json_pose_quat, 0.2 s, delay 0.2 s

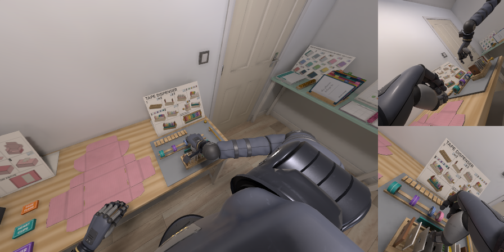R 430 -271 141, 24 -3 -97, 96 -11 24, 36, tips 15 12 125, 16 82 126, 6 44 74, -10 40 66, -21 39 59. L 340 130 132, 38 -69 -62, -30 54 -79, 5, tips 15 -37 125, 21 -57 125, 4 -57 126, -13 -58 122, -28 -59 109. Base. Head -34 49. Camera 115 -45 760, 55 -37 -75, -57 -83 0
{"right": {"position": [0.430, -0.271, 0.141], "rotation": [0.090, 0.741, 0.660, 0.080], "gripper": 0.036, "thumb": [0.015, 0.012, 0.125], "index": [0.016, 0.082, 0.126], "middle": [0.006, 0.044, 0.074], "ring": [-0.010, 0.040, 0.066], "little": [-0.021, 0.039, 0.059]}, "left": {"position": [0.340, 0.130, 0.132], "rotation": [0.111, -0.224, 0.871, -0.423], "gripper": 0.005, "thumb": [0.015, -0.037, 0.125], "index": [0.021, -0.057, 0.125], "middle": [0.004, -0.057, 0.126], "ring": [-0.013, -0.058, 0.122], "little": [-0.028, -0.059, 0.109]}, "base": [0.000, 0.000, 0.000], "head": [-0.601, 0.848]}

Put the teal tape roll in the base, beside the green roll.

{"right": {"position": [0.484, -0.185, 0.134], "rotation": [0.090, 0.738, 0.664, 0.079]}, "left": {"position": [0.340, 0.131, 0.132], "middle": [0.004, -0.056, 0.125], "ring": [-0.012, -0.058, 0.122]}, "head": [-0.599, 0.848]}
